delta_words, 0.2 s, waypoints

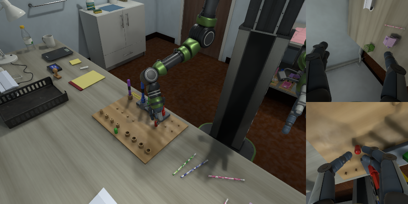R 12 716 702, 1 100 0, -45 0 89, 22, tips 0 -20 146, 12 19 147, -12 19 146. L 366 369 352, -52 51 -69, 31 86 41, 126, tips 0 75 145, 12 -74 147, -12 -74 147. Base. Camera 775, 0 65 76, 100 1 0

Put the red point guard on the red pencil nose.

R down 24 tipaway 0 open 1t500500500i500500500m500500500 L right 1 near 1 B500500500
